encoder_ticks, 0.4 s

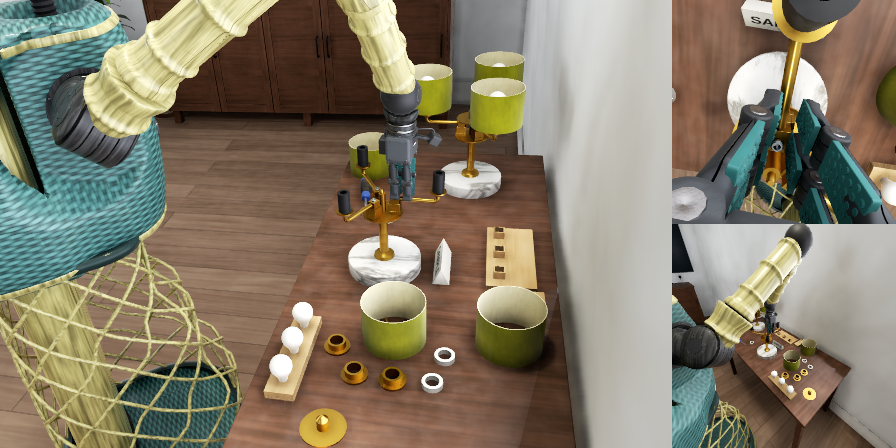R joints 136 31 14 115 -58 -39 87, 663 -298 222, -1 0 -100, -72 -69 0, 15. Torso joints 689. Base. Camera 0 -1370 937, 35 77 -53, 89 -46 -7
3598,2396,2212,3352,1385,1608,3037,15,689,0,0,2048

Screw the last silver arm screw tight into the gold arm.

3552,2467,2311,3346,1283,1523,2535,16,689,0,0,2048
